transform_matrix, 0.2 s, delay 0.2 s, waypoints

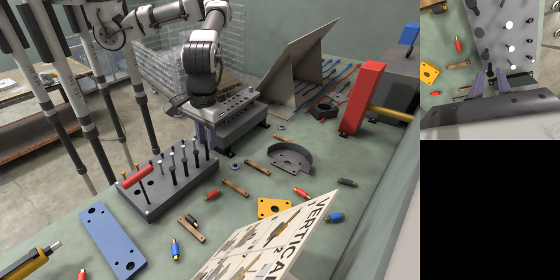R 704 -183 951, 0 1 -100, -97 25 0, 27. Base. Camera 966 -596 1343, -41 67 -62, 87 48 -5
matrix: -0.248 -0.969 0.002 0.704 -0.969 0.248 0.005 -0.183 -0.005 0.000 -1.000 0.951; gripper: 0.027
base: 0.000 0.000 0.000

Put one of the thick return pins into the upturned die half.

matrix: -0.236 -0.972 0.009 0.704 -0.972 0.236 0.005 -0.183 -0.007 -0.007 -1.000 0.949; gripper: 0.010
base: 0.001 0.000 0.000
